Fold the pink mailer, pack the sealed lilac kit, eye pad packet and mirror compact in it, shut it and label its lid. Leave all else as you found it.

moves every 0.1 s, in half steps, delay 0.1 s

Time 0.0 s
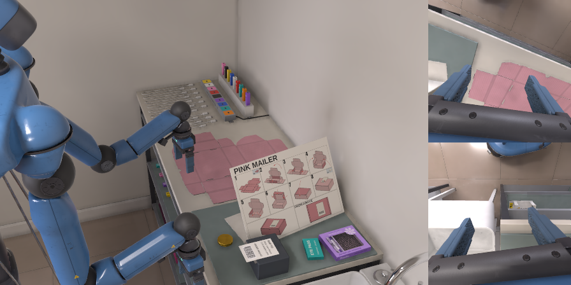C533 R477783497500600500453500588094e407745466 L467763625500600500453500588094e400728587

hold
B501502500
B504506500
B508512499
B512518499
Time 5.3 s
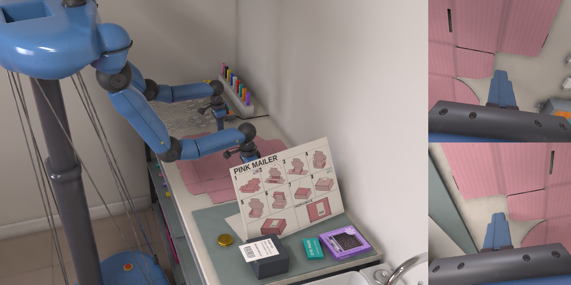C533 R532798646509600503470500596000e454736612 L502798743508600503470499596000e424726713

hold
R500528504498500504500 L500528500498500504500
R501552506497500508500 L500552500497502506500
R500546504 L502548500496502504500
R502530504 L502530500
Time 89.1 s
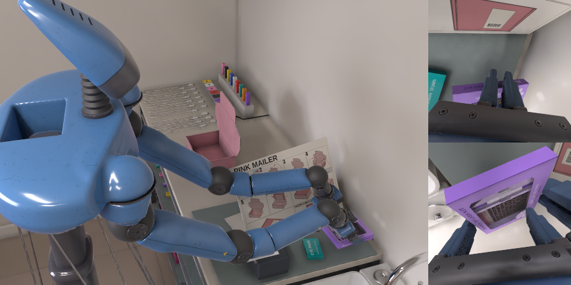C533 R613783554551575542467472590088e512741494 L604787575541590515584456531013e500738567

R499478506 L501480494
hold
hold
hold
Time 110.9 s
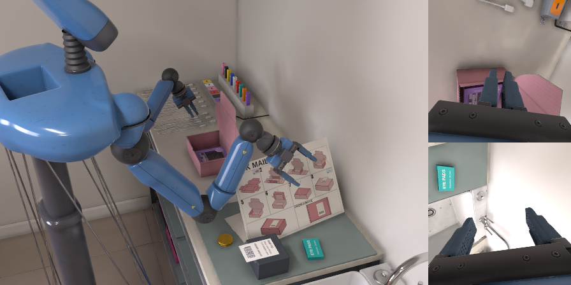C533 R572730560574566491562437546086e487759554 L472771736542590513586456526013e408760673

R532614482506526534500 L498512502
R527618491504526536500 L500512500
R524620497502526538500 L500510500
R520620500499526540500 L500508500
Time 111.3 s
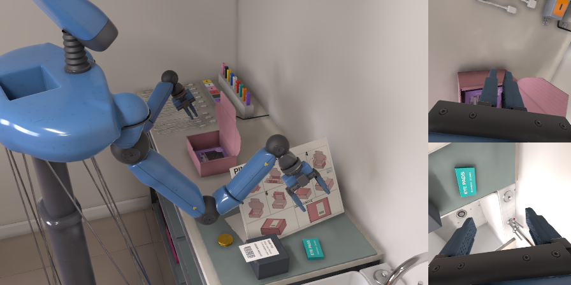C533 R580755554552583480584455529086e490757552 L472774737542590513586456526013e407760673

R518616500495526541500 L500508500
R514596502493520539500 L500508500
R508574503490516537500
R502564502492512531500 L500504500
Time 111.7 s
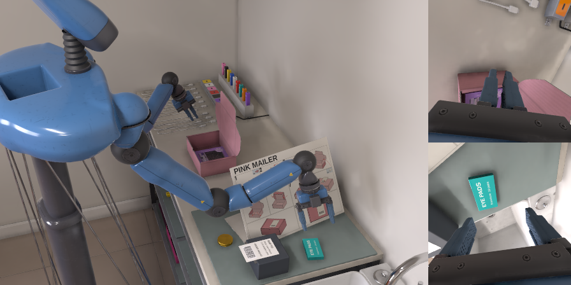C533 R584780553519594470598484512086e498750554 L472776737542590513586456526013e407761672

R500560502496506519500 L500504500
R498548500 L498504498
R498524500
hold
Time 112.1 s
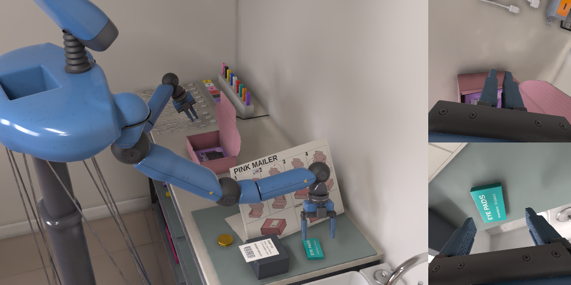C533 R585793553502594466600500507086e505742556 L472777737542590512586456526013e406761672

hold
hold
hold
hold
R500500502 L500498502
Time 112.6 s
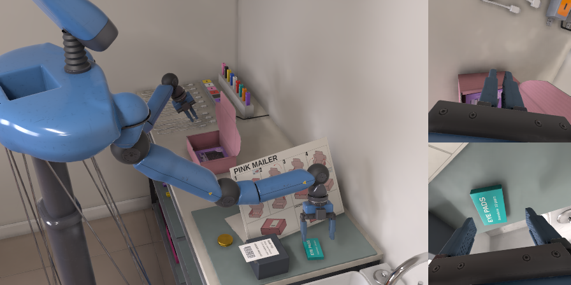C533 R584794553503594466600500507086e505742556 L472777737542590513586456526013e406761672

hold
L500500500
hold
L500500500
R498500500500500500488
R489514489500502500500
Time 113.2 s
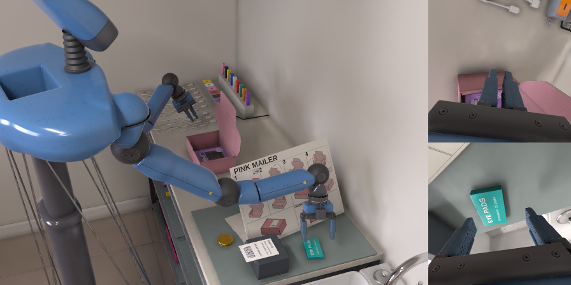C533 R584794553503594466600500507086e505742556 L472777737542590513586456526013e407761672

R475532477500504500500
R477542479
R488542487
R495530495
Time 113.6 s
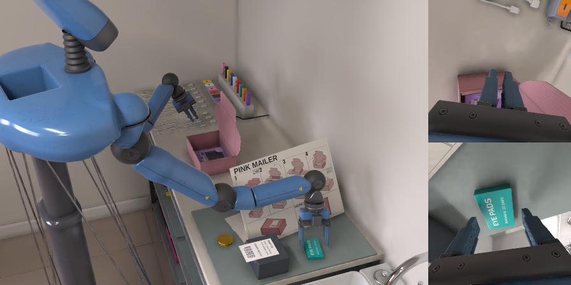C533 R581800550502594466600500505074e501747554 L472777737542590513586456526013e407761672

hold
hold
hold
hold
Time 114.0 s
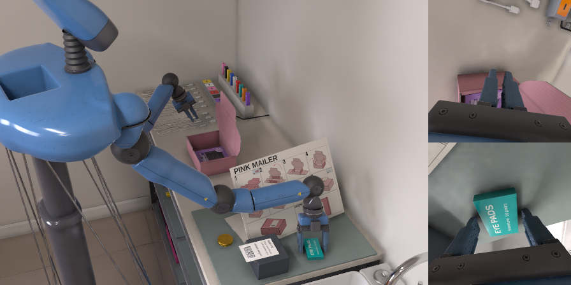C533 R580804550502594466600500505074e501748554 L472777737542590513586456526013e407761672

hold
R500500500500500502475
hold
hold
hold
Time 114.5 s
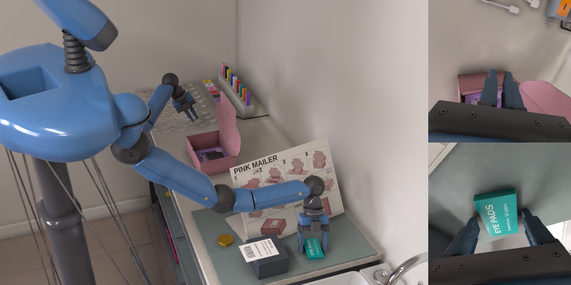C533 R580804550501594466600501505074e501747554 L472777737542590513586456526013e407761672

hold
hold
hold
hold
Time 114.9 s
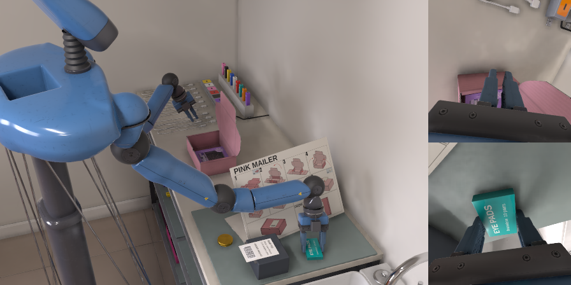C533 R580804550501594466600501505054e501747554 L472777737542590513586456526013e407761672

R500488500500500498494
R500458500
R502432502501498494500
R500416504504494479500
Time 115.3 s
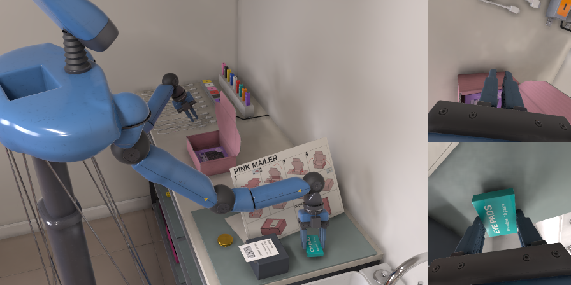C533 R581798550503594466600499506054e501748554 L472777737542590513586456526013e407761672

R498410504506490469500
R497398506506484463500
R497386506505480459500
R495380509503478461500
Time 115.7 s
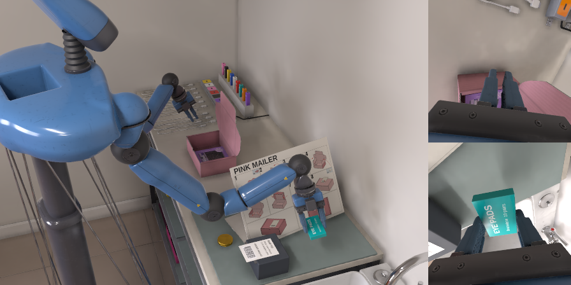C533 R580776551529592472595474515054e493755553 L472777737542590513586456526013e407761672

R493378509502478464500
R493378509498478464500
R493378509496478466500
R491378511494480468500
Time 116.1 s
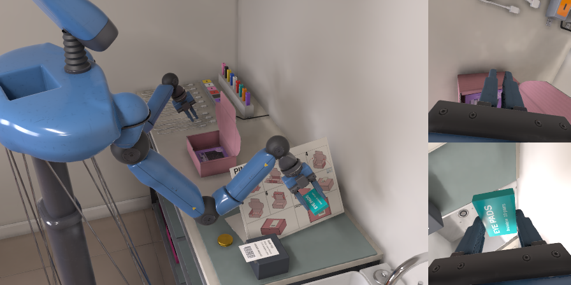C533 R579749553558579480581449530054e489758552 L472777737542590513586456526013e407761672

R486378518492480469500
R477382529492478469500
R469390542493476471500
R455412564495472474500
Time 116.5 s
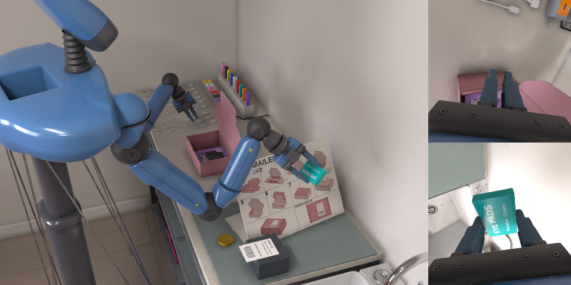C533 R575723558577562488560434545054e491756555 L472777737542590513586456526013e407761672

R445436581495470478500
R438464592498472484500
R435492598499474492500
R433514601500474498500
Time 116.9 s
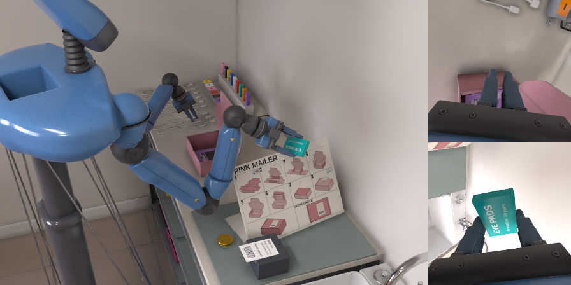C533 R562711577587550504539428558054e488756562 L472777737542590513586456526013e407761672

R435530600500474502500
R435538600500476504500
R435542598499476508500
R435542596495476509500
